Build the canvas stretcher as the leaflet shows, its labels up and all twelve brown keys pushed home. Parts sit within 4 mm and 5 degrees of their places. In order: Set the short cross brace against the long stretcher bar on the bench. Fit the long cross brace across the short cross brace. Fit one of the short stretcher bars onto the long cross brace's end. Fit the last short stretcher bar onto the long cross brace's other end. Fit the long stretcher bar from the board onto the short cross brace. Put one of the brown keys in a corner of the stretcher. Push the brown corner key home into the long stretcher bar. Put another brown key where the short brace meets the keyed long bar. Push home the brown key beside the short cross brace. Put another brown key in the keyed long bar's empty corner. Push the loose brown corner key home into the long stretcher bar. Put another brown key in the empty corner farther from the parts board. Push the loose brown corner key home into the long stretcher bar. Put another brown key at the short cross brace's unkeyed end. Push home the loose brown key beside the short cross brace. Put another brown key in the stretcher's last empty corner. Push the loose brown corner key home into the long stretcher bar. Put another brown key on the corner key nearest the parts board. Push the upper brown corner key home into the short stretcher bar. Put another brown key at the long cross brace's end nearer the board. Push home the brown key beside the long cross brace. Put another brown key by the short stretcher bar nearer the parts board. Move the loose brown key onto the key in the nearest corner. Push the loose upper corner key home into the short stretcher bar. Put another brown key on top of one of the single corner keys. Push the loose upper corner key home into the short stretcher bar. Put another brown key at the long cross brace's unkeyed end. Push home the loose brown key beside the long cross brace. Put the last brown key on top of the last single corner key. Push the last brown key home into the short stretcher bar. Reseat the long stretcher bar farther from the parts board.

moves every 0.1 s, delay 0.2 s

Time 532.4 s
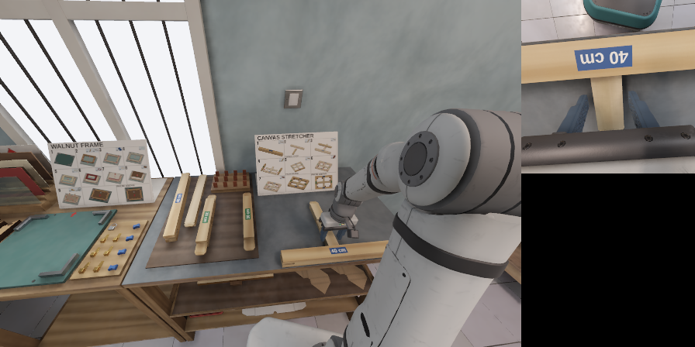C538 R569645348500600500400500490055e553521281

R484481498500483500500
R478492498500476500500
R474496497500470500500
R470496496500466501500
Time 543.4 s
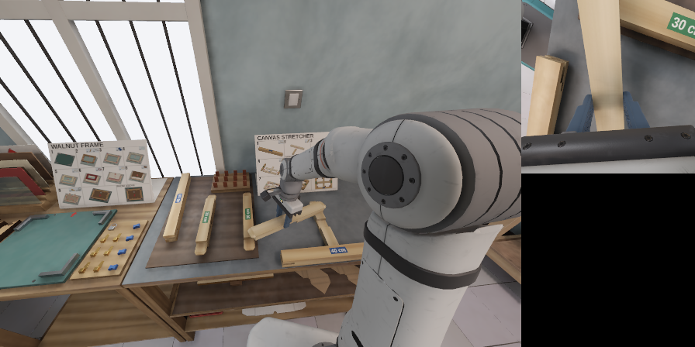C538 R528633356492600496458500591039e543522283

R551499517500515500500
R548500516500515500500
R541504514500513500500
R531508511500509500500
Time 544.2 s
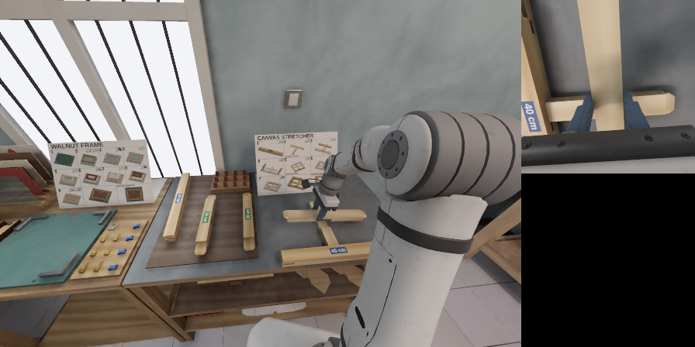C538 R559639366490599499490500599039e553525293

hold
hold
R499501500
R499504500
R499504500
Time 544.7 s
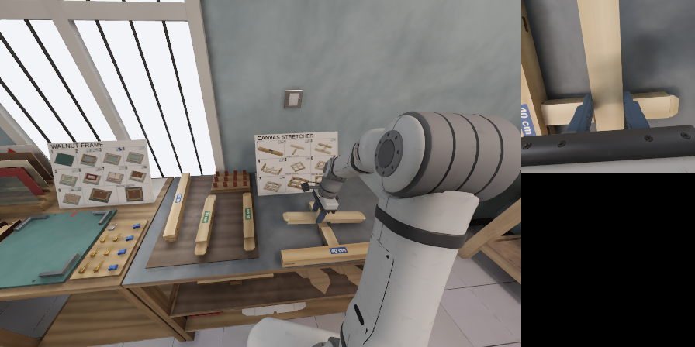C538 R559640366490599499490500599039e553526294

R499503499
R500502499
hold
R500500500
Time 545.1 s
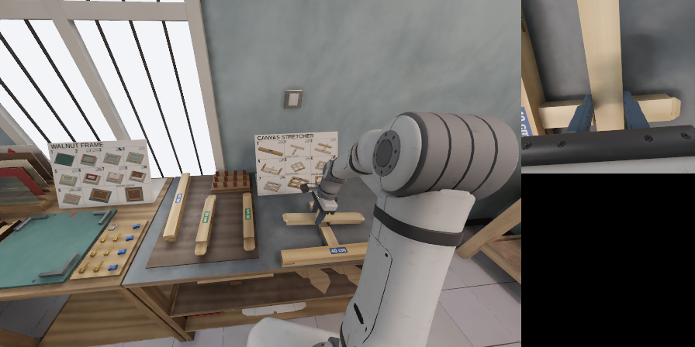C538 R558642366490599499490500599039e553526295

R499499500
R498499500
R498500500500500499500
R498501500500500497500
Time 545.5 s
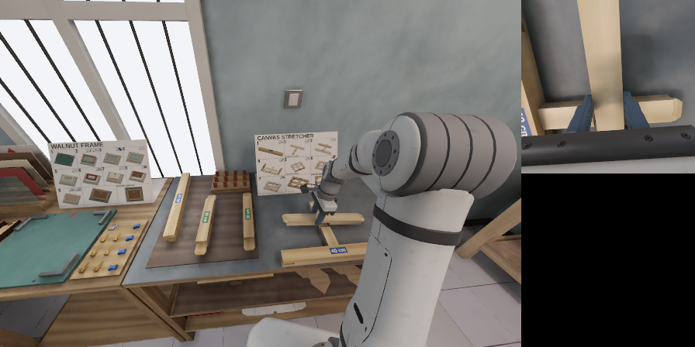C538 R558642366490599499490500599039e553526295

R499502500501500495500
R500503499502500494500
R500504498503500493500
R500505497506500496500
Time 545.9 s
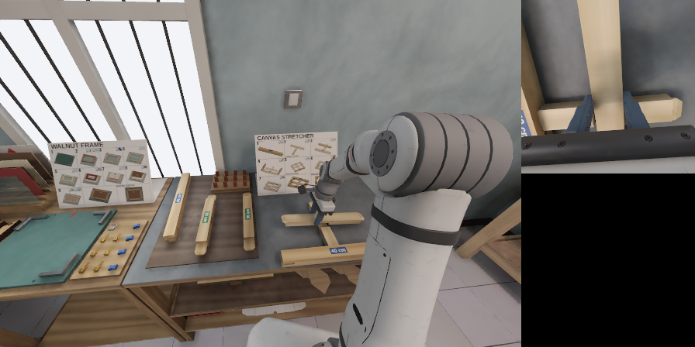C538 R557643366495600500490500599039e552526295

R500505497509500499500
R502504497509500500500
R501503498506500500500
R500502498
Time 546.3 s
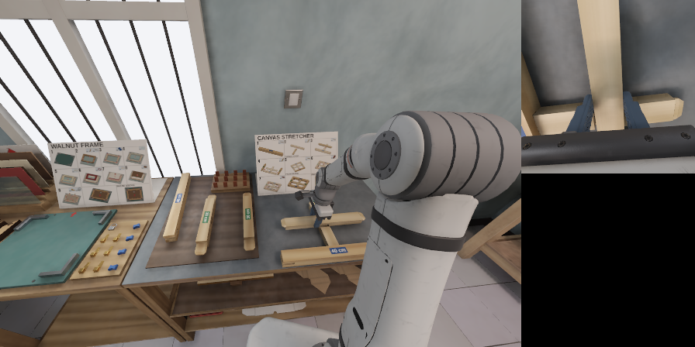C538 R557645365499600510490490599039e551524291

R500501498501500500500
R500500498
R500499498499500500500
R500500499496500500500
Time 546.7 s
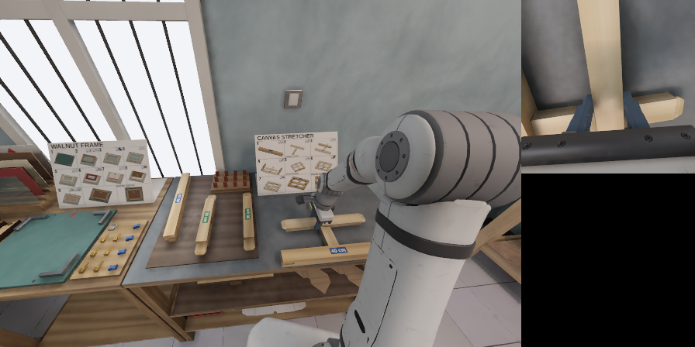C538 R558646364499599514490486598039e551524290

R500501499493500499500
R500502499491500499500
R500502500491500499500
R500503500
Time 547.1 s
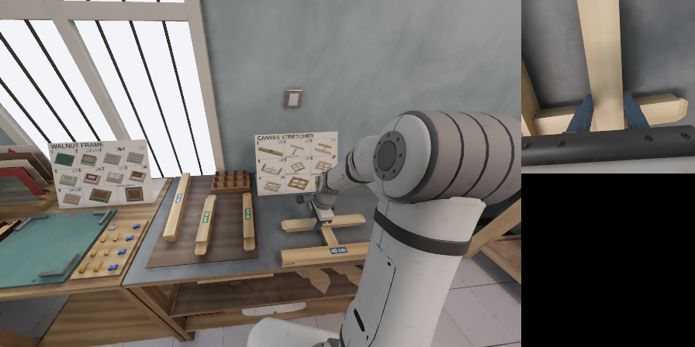C538 R558647364500600507490493599039e551525293

R500504500
R500502499500500500500
hold
hold
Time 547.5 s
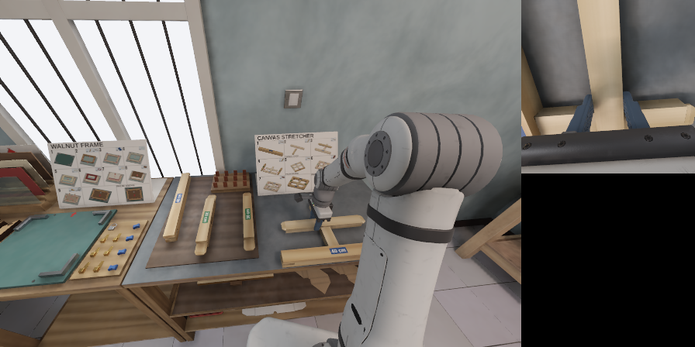C538 R558648364500600500490500599039e551526296

R501501501
R501502502
R501502501
hold
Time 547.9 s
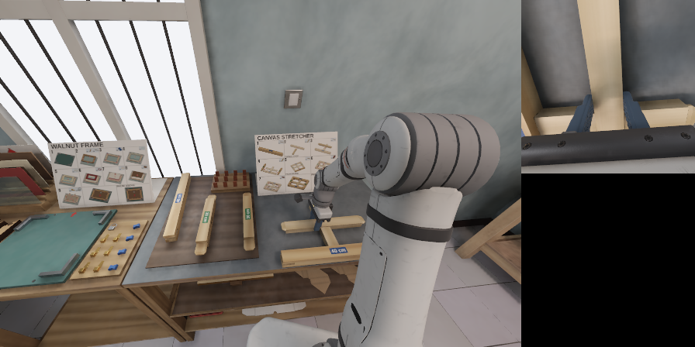C538 R558649364500600500490500599039e551527297

hold
hold
R500500500500501500516
hold
hold
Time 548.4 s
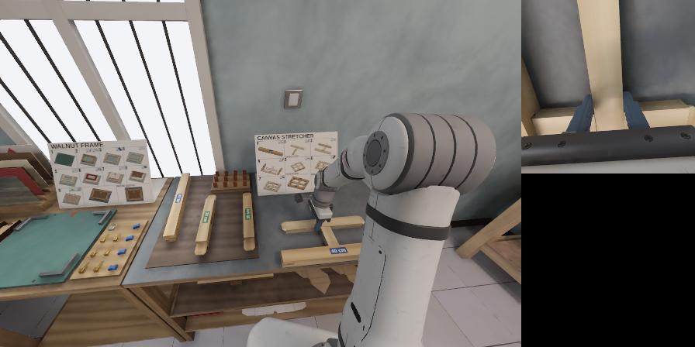C538 R558649364500600500490500600039e551527297

R500499500
hold
hold
R500493500
R500480500
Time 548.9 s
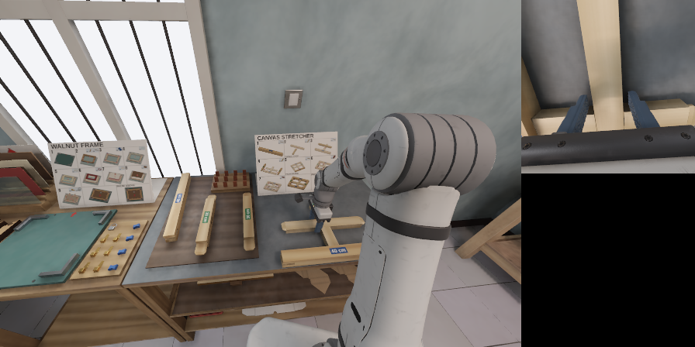C538 R558649364500600500491500600055e551527297

R498469500500501500500
R494464500500504500500
R485471501500509500500
R475485503500516500500
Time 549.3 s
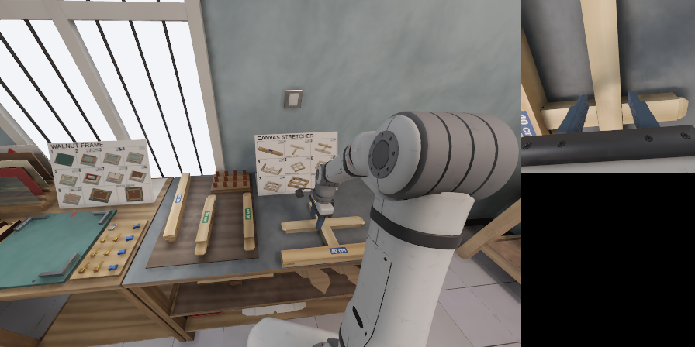C538 R557638364500600500493500600055e550524290

R465496505499523500500
R457499505499528500500
R452499505500530500500
R450499505500532500500
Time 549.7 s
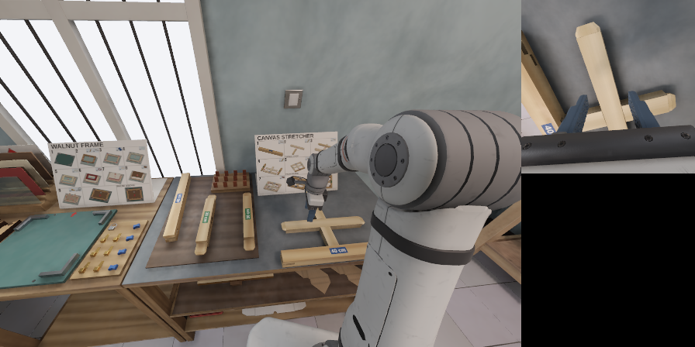C538 R545634366500600500520500598055e546523289

R449499506500534500500
R448499506500535500500
R448499505500534500500
R449498506500533500500
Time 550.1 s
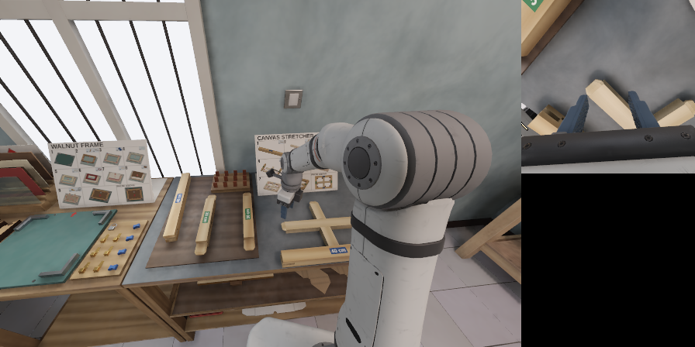C538 R523633368501600500564500577055e538525292

R453499506500531500500
R459499505500528500500
R465499504501523501500
R471499503501519501500
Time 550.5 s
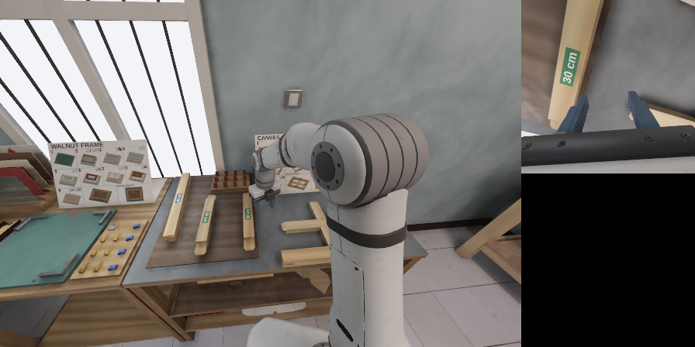C538 R501633370501600499592499539055e530528296

R478499502500515500500
R484499502500510500500
R491500501500506501500
R497500500
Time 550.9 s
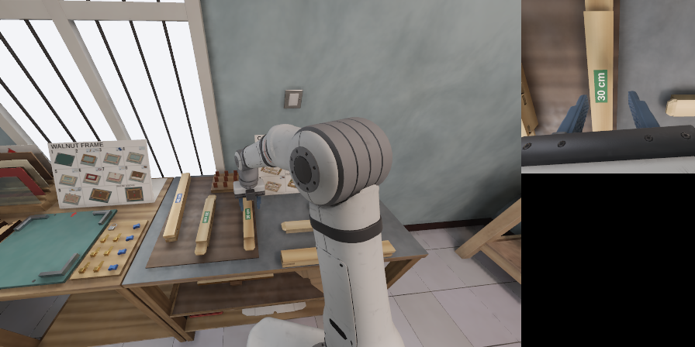C538 R490632371501600500599499513055e526530298

hold
R500500500500500500500
hold
hold
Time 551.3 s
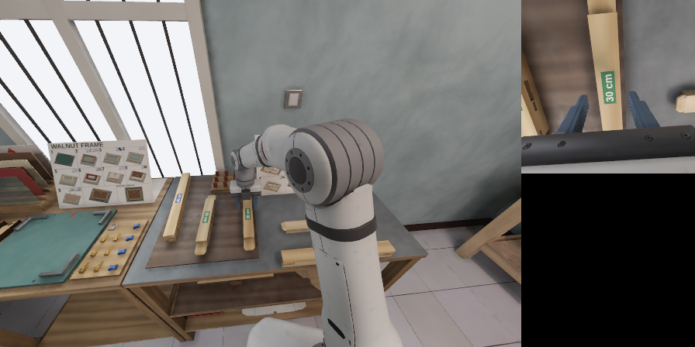C538 R488632371500600500600500510055e526530298

R501509500
R501518501
R501520501
R500518500
R500516499
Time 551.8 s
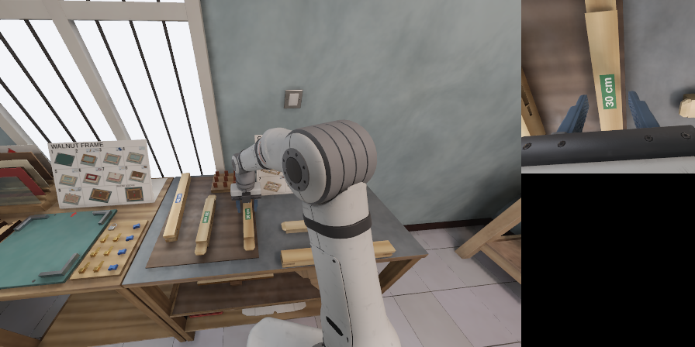C538 R488638371500600500600500510055e524531301

R500514500
R500509500
hold
hold
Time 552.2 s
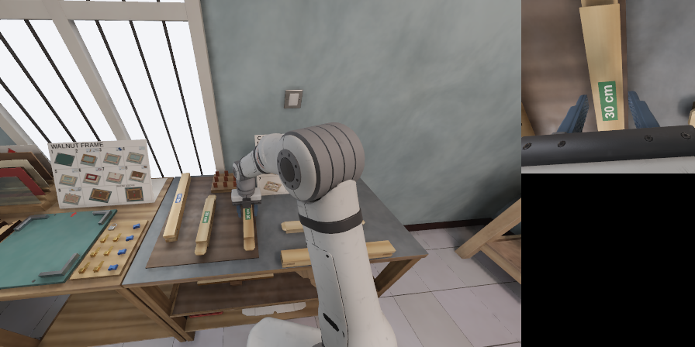C538 R488644371500600500600500510055e523533303

hold
R500499500500500500460
R500499500500500500460
R500500500500500500460
R500500500500500500460
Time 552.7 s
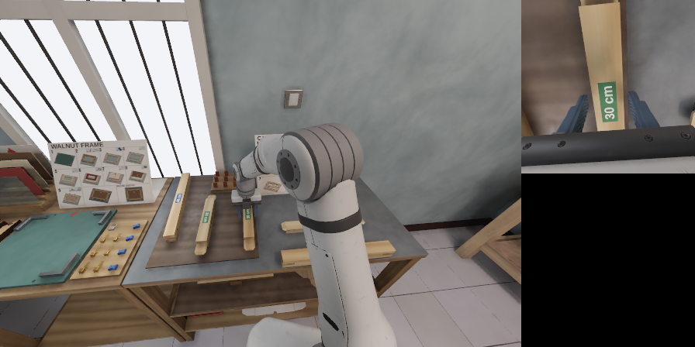C538 R488644371500600500600500510046e523533303

R500500500500500500460
hold
R500498500
R500487500
R501474500
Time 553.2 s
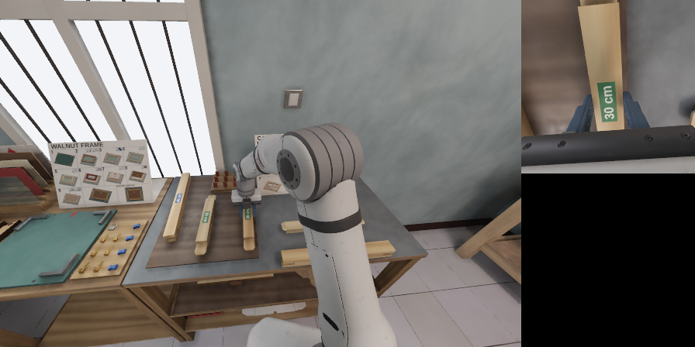C538 R488644371500600500600500510039e523533303

R505468500
R512469501
R528478502
R543488503
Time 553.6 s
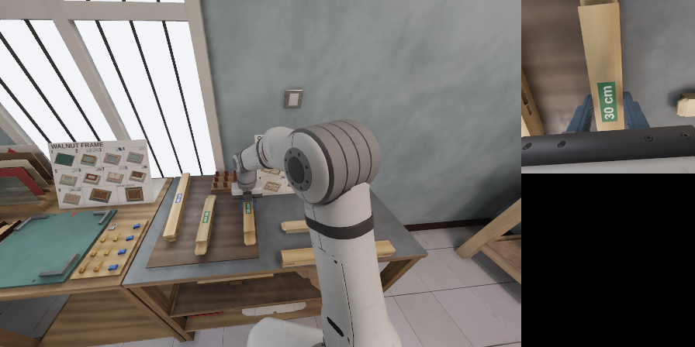C538 R491632371500600500600500510039e527529298

R552495503
R554499503
R555499503
R555500503
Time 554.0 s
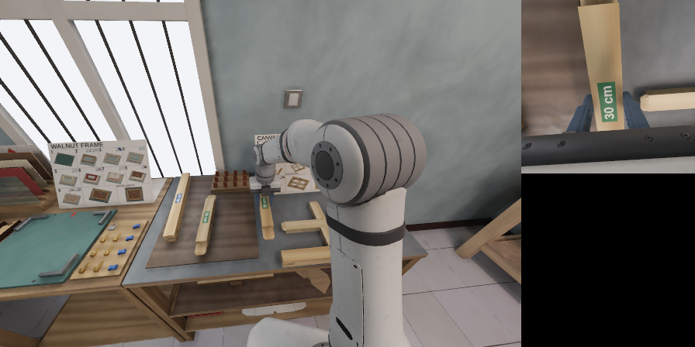C538 R512629373500600500600500510039e536526295

R555500503
R554499503
R554499503
R555499503
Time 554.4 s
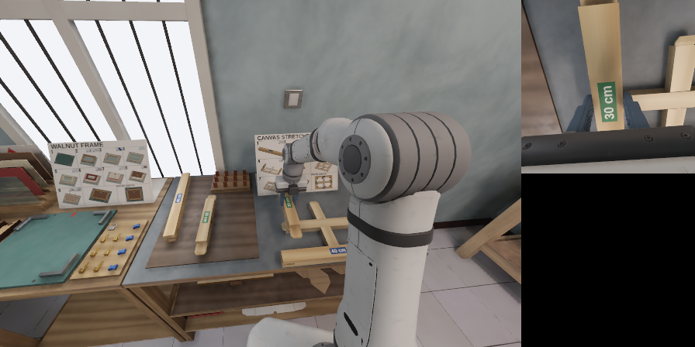C538 R536629375500600500600500510039e544526294

R555500503
R554500503
R554499504
R555499504
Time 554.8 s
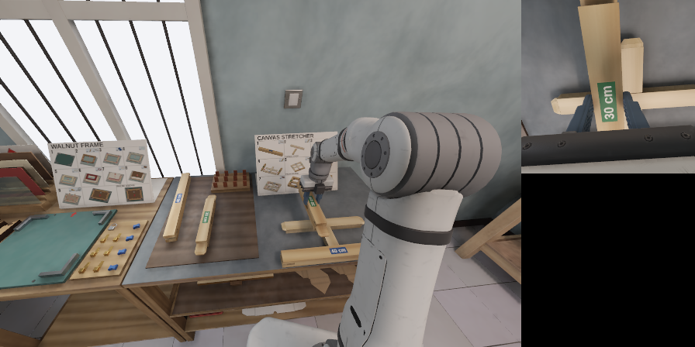C538 R560629376500600500600500510039e551526296

R555500503501500500500
R554500503
R554499503
R554499504
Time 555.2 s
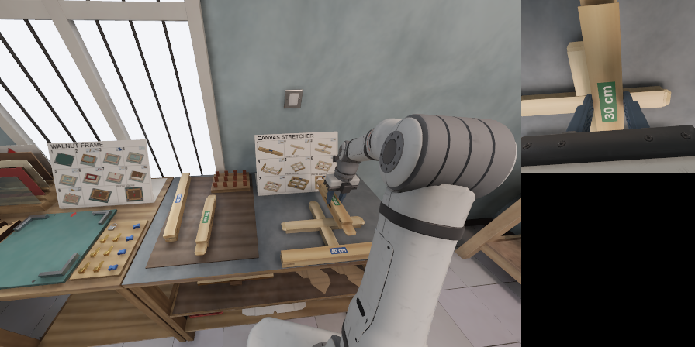C538 R584629378500600500600500510039e560529299

R554500504
R553501503
R543507502
R530513502
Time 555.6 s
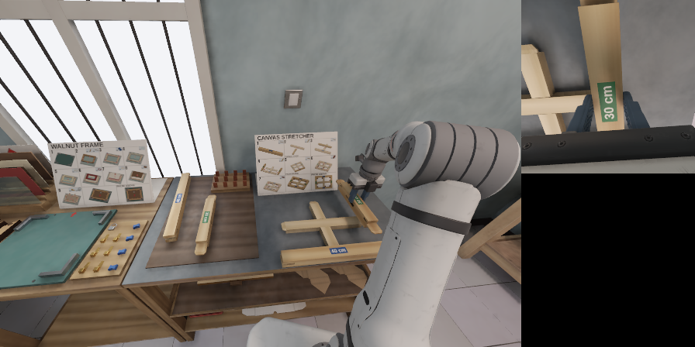C538 R607629380500600500600500510039e571533303

R515519501
R505520500
R500513499
R499504500
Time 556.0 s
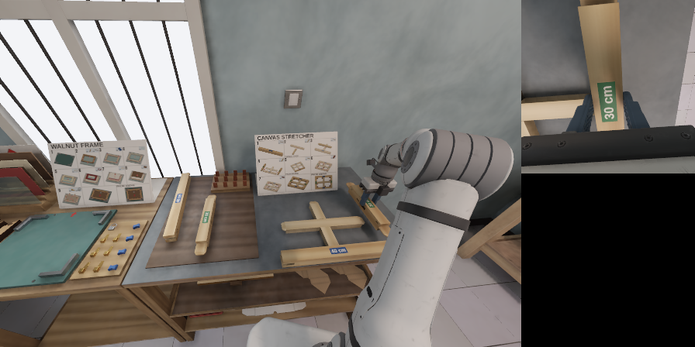C538 R616637381500600500600500510039e576537307

hold
hold
R500507501
R500515501499500500500
